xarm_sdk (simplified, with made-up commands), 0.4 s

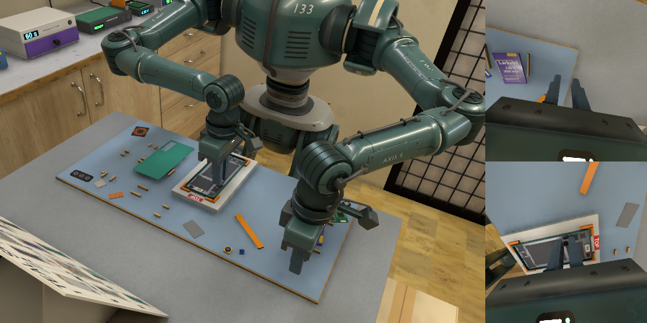R 408 25 53, 0 0 -100, 100 0 0, 11. L 548 265 71, 0 0 -100, 100 0 0, 22. Base. Camera 996 342 616, -72 -33 -61, -46 88 8
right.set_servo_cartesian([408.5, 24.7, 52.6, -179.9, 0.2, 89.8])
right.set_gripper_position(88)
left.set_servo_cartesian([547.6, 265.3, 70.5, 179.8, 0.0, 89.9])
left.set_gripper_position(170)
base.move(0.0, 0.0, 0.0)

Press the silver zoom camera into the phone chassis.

right.set_servo_cartesian([408.5, 23.8, 48.6, -180.0, 0.1, 89.9])
right.set_gripper_position(65)
left.set_servo_cartesian([547.6, 265.4, 70.4, 179.8, 0.0, 89.9])
